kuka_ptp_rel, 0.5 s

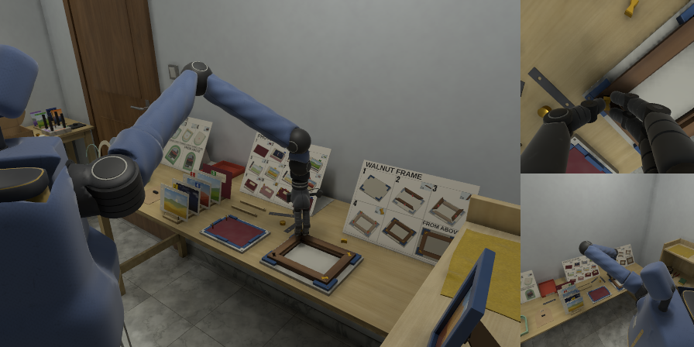R joints 111 23 105 112 61 9 -39, 342 -815 59, 0 0 -100, -99 10 0, 6, tips 0 -14 177, 15 14 178, -15 14 178. Torso joints 641. Base. Camera -906 -435 874, 90 -17 -41, -20 -98 -4

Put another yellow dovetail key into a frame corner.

PTP_REL {A1 0.00, A2 0.28, A3 0.16, A4 0.36, A5 0.03, A6 -1.26, A7 -1.00}
GRIP(0.0)
